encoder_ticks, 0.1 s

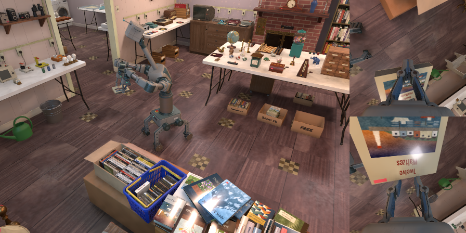R joints 134 24 -78 105 -85 103 173, 539 -48 528, 28 -2 -96, 96 -3 28, 32. L joints 141 36 -86 112 -84 95 166, 544 110 525, 34 0 -94, 94 -2 34, 0. Torso joints 65. Base. Camera 1148 2185 1637, -42 -72 -56, -87 50 0
3575,2324,1161,3239,1078,3220,4016,32,3652,2456,1065,3326,1091,3123,3933,0,65,0,0,2048

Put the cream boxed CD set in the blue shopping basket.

3574,2323,1165,3240,1078,3211,4014,32,3651,2451,1067,3325,1092,3117,3936,0,65,9,51,2065
